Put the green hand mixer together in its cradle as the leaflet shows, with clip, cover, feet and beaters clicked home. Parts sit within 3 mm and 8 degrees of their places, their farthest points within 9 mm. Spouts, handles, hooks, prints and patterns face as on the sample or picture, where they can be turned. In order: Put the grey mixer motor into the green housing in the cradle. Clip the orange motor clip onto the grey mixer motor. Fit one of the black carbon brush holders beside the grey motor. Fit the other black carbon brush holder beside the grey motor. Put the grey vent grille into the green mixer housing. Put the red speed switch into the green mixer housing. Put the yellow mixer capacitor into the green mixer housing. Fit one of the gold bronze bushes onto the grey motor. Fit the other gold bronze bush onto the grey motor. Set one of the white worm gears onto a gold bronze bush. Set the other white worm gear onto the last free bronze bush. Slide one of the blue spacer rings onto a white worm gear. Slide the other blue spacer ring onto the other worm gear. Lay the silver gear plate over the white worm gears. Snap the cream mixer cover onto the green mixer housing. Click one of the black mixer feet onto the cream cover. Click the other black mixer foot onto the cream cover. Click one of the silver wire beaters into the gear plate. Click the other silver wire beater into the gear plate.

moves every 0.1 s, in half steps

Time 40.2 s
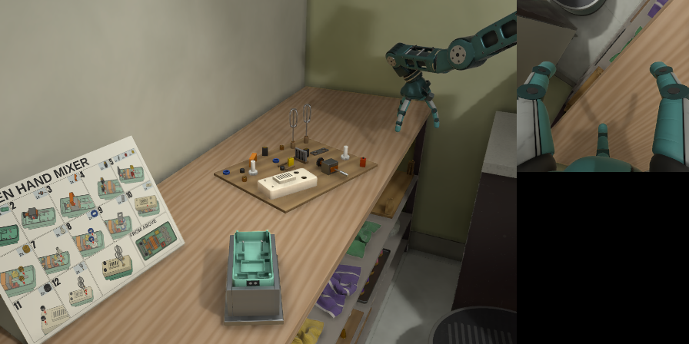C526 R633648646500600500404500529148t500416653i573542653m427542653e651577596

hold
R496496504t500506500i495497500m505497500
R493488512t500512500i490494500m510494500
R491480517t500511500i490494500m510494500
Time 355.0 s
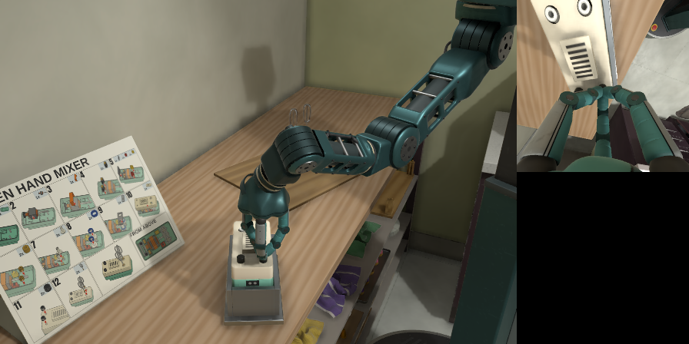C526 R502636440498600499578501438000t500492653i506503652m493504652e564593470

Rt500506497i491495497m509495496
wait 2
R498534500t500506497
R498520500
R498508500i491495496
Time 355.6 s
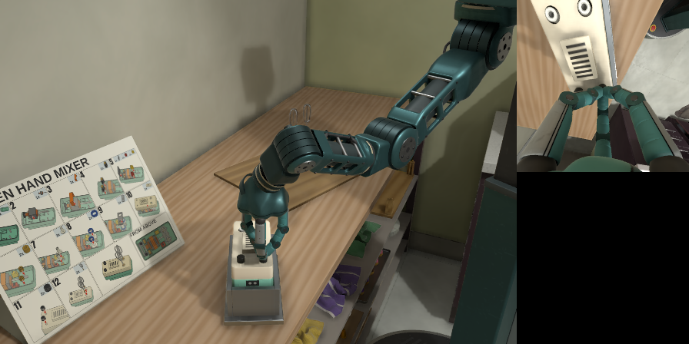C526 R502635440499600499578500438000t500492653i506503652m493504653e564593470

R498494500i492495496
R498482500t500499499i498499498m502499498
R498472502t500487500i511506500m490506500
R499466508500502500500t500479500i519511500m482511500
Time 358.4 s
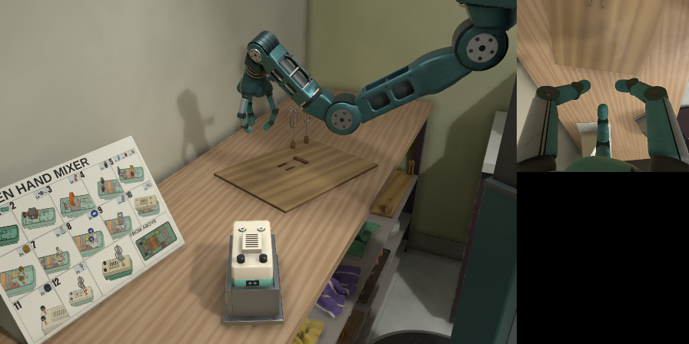C526 R498620571500600500534500406044t500470652i526515652m474515653e554602538

R533500608500514500500
R535500610502514500500
R537498610502514500500
R539500608502514500500
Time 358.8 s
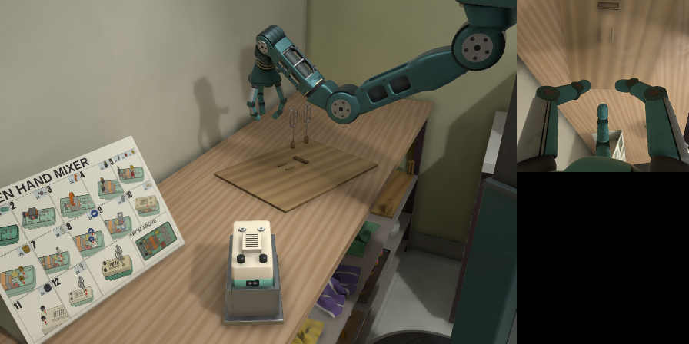C526 R505620594500600500524500403044t500470652i526515652m474515653e557599551

R541502608502514500500
R543502605502514500500
R545500605500514500500
R547502603500512500500
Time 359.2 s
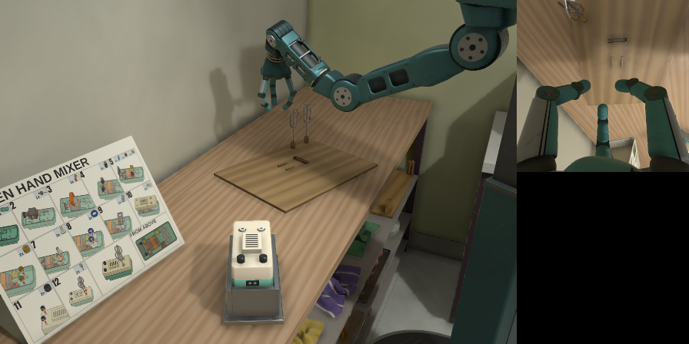C526 R514620616501600500514500401044t500470652i526515652m474515653e562595563

R551502603502512500500
R555504601502512500500
R558504598502512500500
R562506596500512500500
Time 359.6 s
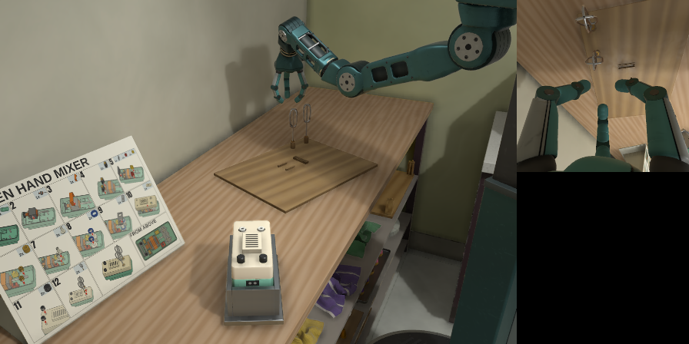C526 R526621637501600500506500400044t500470652i526515652m474515653e568589574

R566508592500514502500
R572508590500514502500
R573510581502512502500
R554514555502508500500
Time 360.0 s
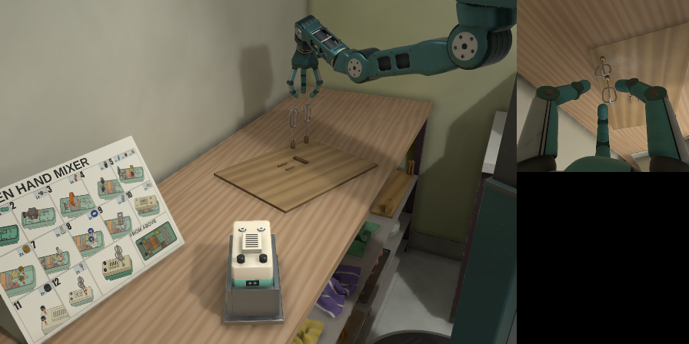C526 R540623655500600500496500400044t500470652i526515652m474515653e575582584

R528520528500504500500
R507522510
R500518502
R500512498
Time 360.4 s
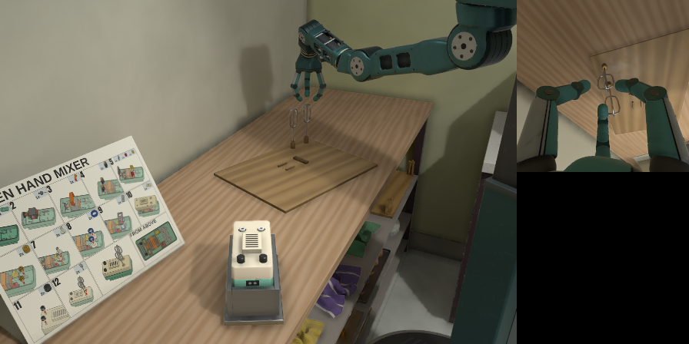C526 R542627657500600499495499400044t500470652i526515652m474515653e578582586

hold
hold
hold
hold
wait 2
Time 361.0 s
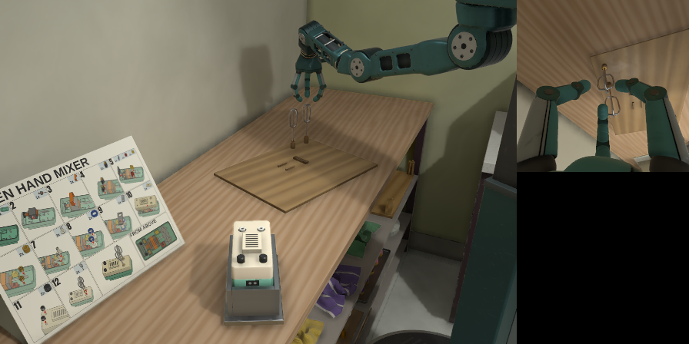C526 R542627657500600500495500400044t500470652i526515652m474515653e578582586

R500500498
hold
hold
hold
R500514500
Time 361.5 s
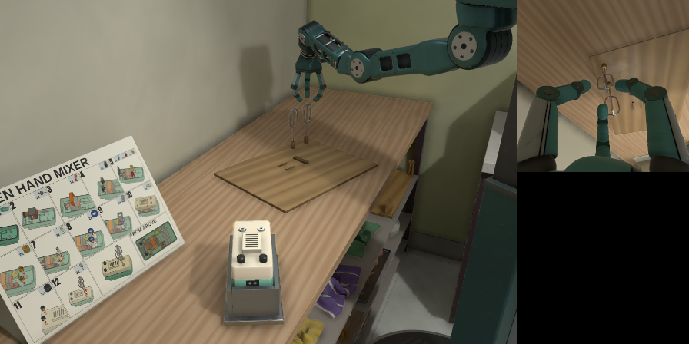C526 R542628657500600500496500400044t500470652i526515652m474515653e578583586

R500528500
R500542500
R498550500
R500556500
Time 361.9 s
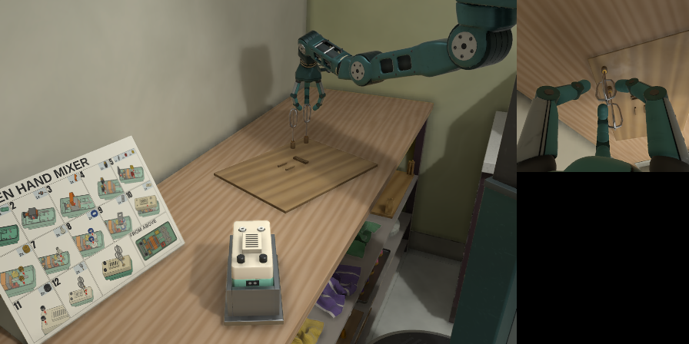C526 R542637657500600499495499400044t500470652i526515652m474515653e578585585

R500558500
R500550500
R500538500
R500518500
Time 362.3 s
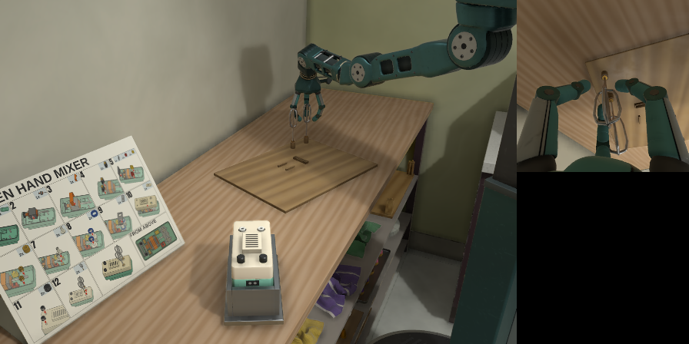C526 R542646657500600499496499400044t500470652i526515652m474515653e578586585

R500506500
hold
Rt500503500i498499500m503499500
Rt500505500i496498500m504497500
hold
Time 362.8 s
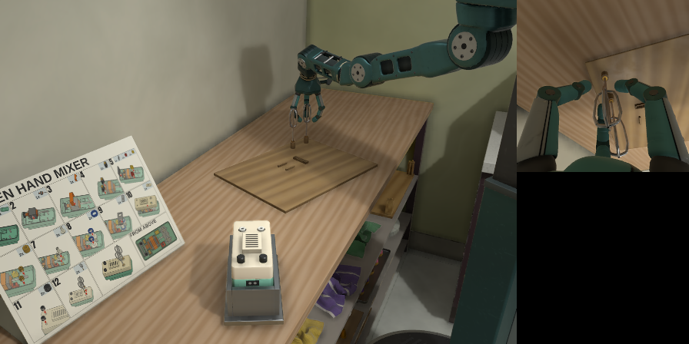C526 R542647657500600500495500400040t500472652i525514652m476514653e578586585

Rt500505500i496498500m504497500
Rt500505500i496498500m504497500
Rt500505500i496498500m504497500
Rt500505500i496498500m505497500
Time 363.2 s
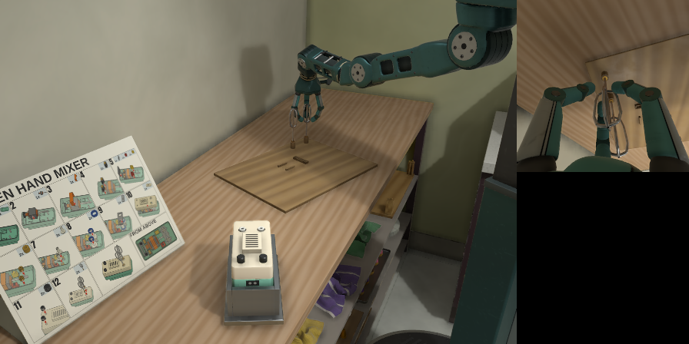C526 R542646657500600500495500400028t500478652i520512652m481511653e578586585

Rt500505500i496498500m505497500
Rt500505500i496498500m505497500
Rt500505500i496498500m505497500
Rt500505500i496498500m505497500
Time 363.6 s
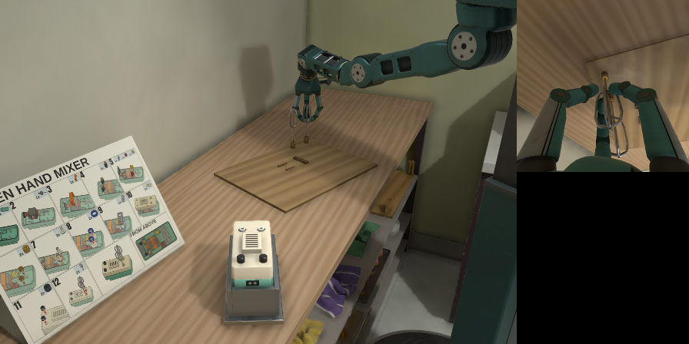C526 R542646657500600500495500400018t500484652i517510652m485508653e578586585

Rt500505500i496498500m505497500
Rt500505500i496498500m505497500
Rt500505500i496497500m505497500
Rt500505500i496497500m505497499
